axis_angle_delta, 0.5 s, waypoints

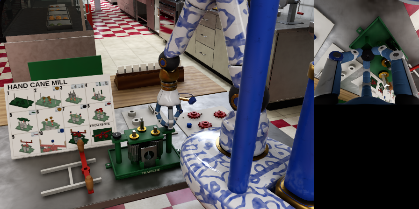R 344 76 139, -1 1 -100, -2 100 1, 23, tips 0 -18 144, 20 10 145, -16 9 145. Base. Camera -417 630 689, 75 -49 -44, -55 -83 -1

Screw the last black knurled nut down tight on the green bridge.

position: -0.2 -0.1 0.1; rotation: 0.00 0.00 -1.00 67.3; gripper: 0.9; thumb: 0.0 2.0 -1.0; index: -3.0 -1.5 -1.9; middle: 2.5 -1.4 -1.8
base: 0.0 0.0 0.0
